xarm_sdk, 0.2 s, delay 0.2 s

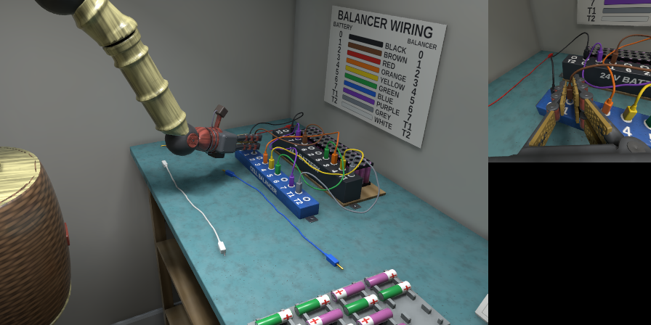R 742 123 77, 88 35 -33, 37 -93 1, 10. Base. Camera 239 -877 576, 38 80 -45, 90 -43 0
arm.set_servo_cartesian([742.5, 122.9, 76.8, 178.2, -70.9, 23.6])
arm.set_gripper_position(66)
base.move(0.0, 0.0, 0.0)

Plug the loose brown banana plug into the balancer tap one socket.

arm.set_servo_cartesian([741.2, 123.6, 69.6, 178.9, -70.6, 23.1])
arm.set_gripper_position(3)
